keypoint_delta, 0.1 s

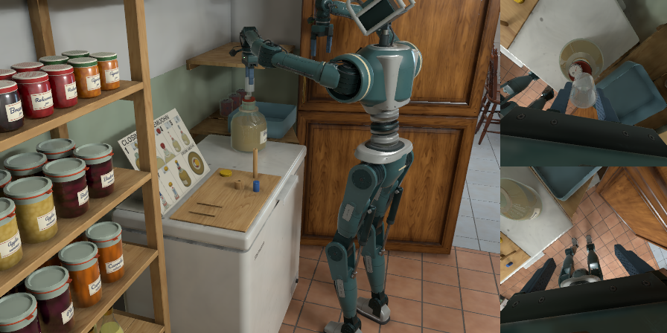R 329 374 2203, 0 100 0, 67 0 74, 110. L -1 493 2126, 0 100 0, -26 1 96, 43. Base. Camera 817, 0 40 92, 100 0 0

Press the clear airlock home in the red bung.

R500500500 L500508500503500490497500510
